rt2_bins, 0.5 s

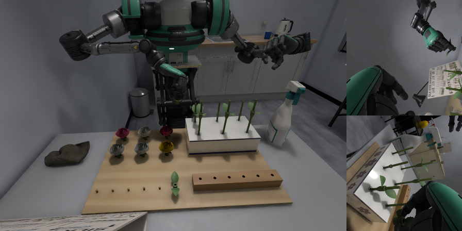R 409 -37 986, 49 -4 -87, 13 99 3, 3, tips 15 34 124, 17 58 125, 7 45 63, -10 42 56, -22 42 51. L 420 293 1109, 73 -51 -45, 24 81 -53, 10, tips 15 -29 124, 15 -65 125, 6 -43 74, -10 -40 66, -22 -39 59. Base. Camera 961 -97 1272, -84 6 -54, 9 100 -3

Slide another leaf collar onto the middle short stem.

0 121 215 131 128 128 128 255 128 128 128 128 128 128 128 128 128 128 128 128 128 128 128 128 128 128 128 128 128 229 128 128 128 128 128 128 128 128 128 128 128 128 128 128 128 128 128 128
